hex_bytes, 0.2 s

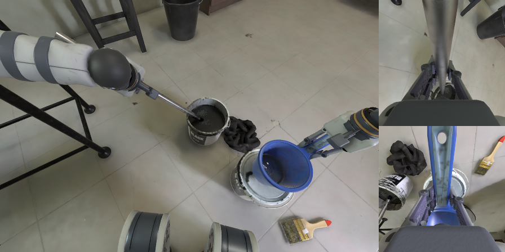R 364 437 141, -16 99 -6, 43 2 -90, 27. L -171 368 350, -13 78 61, 52 -47 71, 20. Camera 745, 0 89 46, 100 0 0

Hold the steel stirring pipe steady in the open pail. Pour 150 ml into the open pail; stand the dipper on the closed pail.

82D84A8B27E27F77EFFFF800800800800800800FFF
